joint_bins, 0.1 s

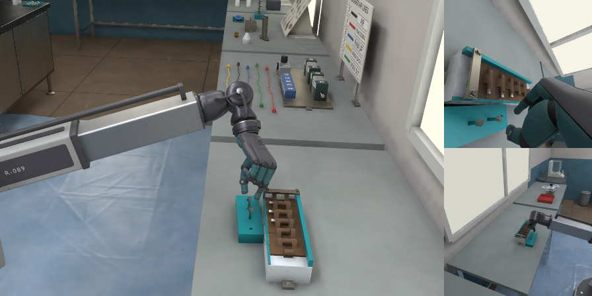R joints 48 105 267 -44 -96 39, 443 -633 982, -40 8 -91, -22 -98 1, 7, tips 15 29 122, 15 66 123, 7 37 87, -8 31 78, -18 32 70. Torso joints 479. Base. Camera -461 -1048 1583, 78 44 -44, 50 -86 4

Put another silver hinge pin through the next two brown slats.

128 127 127 128 129 129 19 128 128 128 128 128 128 128 128 128 128 128 128 128 128 128 128 128 128 128
